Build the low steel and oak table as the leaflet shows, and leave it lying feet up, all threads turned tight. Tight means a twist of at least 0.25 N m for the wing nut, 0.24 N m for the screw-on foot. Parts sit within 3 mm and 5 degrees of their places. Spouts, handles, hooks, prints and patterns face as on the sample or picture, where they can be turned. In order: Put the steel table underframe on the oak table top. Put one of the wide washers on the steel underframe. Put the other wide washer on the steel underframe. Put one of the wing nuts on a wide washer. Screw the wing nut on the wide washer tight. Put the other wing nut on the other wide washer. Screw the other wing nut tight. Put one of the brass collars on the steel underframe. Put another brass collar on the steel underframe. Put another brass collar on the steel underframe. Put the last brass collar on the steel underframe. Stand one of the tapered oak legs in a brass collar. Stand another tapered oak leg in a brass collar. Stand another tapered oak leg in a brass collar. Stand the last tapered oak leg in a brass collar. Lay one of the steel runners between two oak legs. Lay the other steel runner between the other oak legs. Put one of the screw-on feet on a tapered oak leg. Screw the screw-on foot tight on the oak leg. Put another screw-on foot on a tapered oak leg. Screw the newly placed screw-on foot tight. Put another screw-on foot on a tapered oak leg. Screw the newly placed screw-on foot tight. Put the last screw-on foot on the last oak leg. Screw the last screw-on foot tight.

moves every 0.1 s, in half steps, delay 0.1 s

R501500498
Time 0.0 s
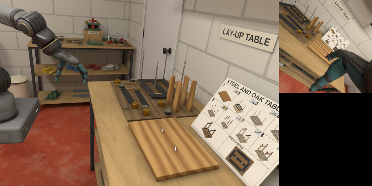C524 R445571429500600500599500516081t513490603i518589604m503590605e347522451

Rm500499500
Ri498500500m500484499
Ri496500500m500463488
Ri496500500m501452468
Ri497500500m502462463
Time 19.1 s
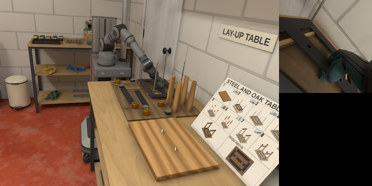C524 R548641592501600499596499527004t515529590i516552590m505538557e472552625

R496498499t502515491i502488494m500500498
Rt502516490i501488493m500500498
Rt502517490i500489494
hold
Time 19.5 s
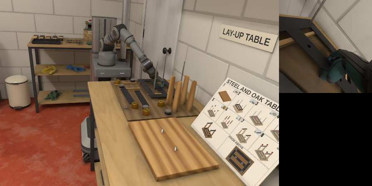C524 R547641592502600499596499528000t516531590i516547589m505540555e472552625

Rt502518489i503489494m500499499
R497496500503500503500
R496492499507500501500
R497486497514500499500i503489493
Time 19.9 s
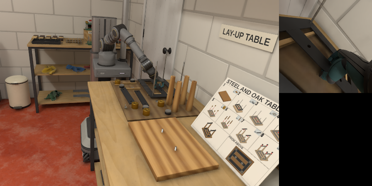C524 R547641592502600500596498528000t516532590i516546589m505540554e472552625

R497480497518500497500
R497474497519500495500
R497464497517500496500t502517489i503489493m500498499
R498454499514500496500
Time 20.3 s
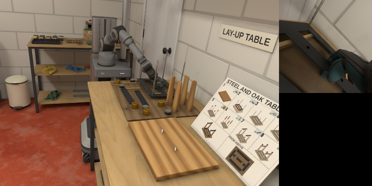C524 R547639592505599510596493528000t516535588i516545590m505540554e470554623

R498444499t502515492i503488492
R497432500507500498500
R497434500
R497442500
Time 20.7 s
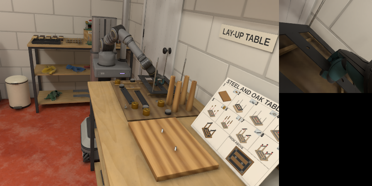C524 R547632592506599514596490527000t516534590i516545590m505539554e469552623

R497458500503500500500
hold
hold
Rt502516490i503487490
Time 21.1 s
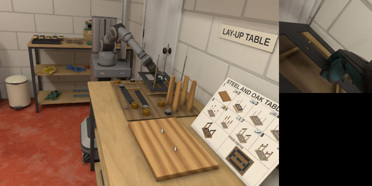C524 R547628592506599515596490527000t515534590i516545590m505539554e469551624

hold
hold
hold
hold
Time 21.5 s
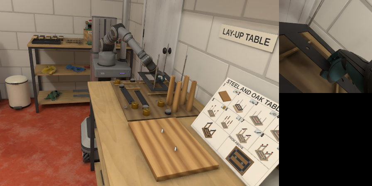C524 R547628592506599515596490527000t515534589i516545590m505539554e469551624

hold
R496486502
hold
hold
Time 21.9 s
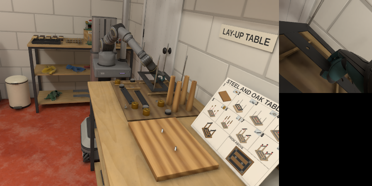C524 R547628592506599515596490527000t515534589i516545590m505539554e469551624

hold
R488476498500506500500t503515491
R477466493500512500500
R453460487500520500500t503516490i503488492
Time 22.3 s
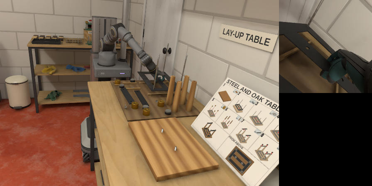C524 R546627592507599515596490525000t515534589i516545590m505539554e468549625

R430464483500526500500
R413470479500528500500
R405476480500530500500
R402478480500528500500
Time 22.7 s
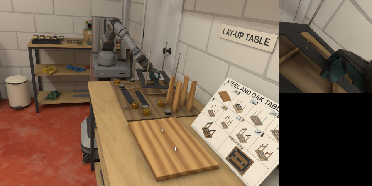C524 R535624588509599513599489511000t515535589i516545591m505539554e460542628

R400482482500528500500
R400482482500528500500i503487490e457462532
R399484483500528500500e460466532
R399484483502528501500e463470532
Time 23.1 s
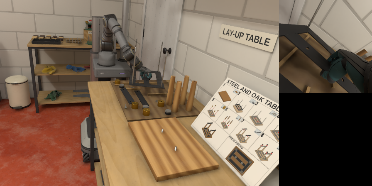C524 R520623585511599511599489496000t515535589i516545591m505539554e452536632

R399486483502526501500e464474530
R399486483502526501500e468476528
R399486483500526500500e471478528
R399488483499528502500
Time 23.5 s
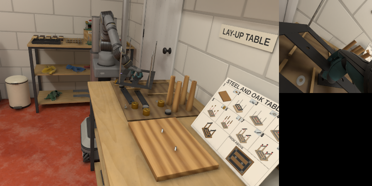C524 R505622582513599510598489481000t515535589i516545591m505539554e447532637

R400488482499528502500
R400490482500528500500
R400490482500526500500
R400492482500526500500
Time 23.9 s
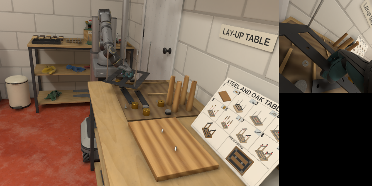C524 R490622579514599507594489467000t515535589i516545591m505539554e442530640

R400492482500528500500
R400494482500528500500
R400496482502528501500
R405500480502528501500
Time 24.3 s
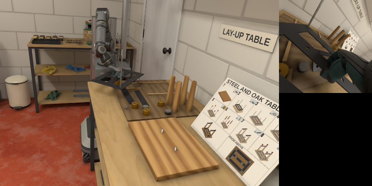C524 R474623576515599505588489453000t515535589i516545591m505539554e438529642

R412506481502528501500
R433514483500526500500
R453518487500520500500
R475514492
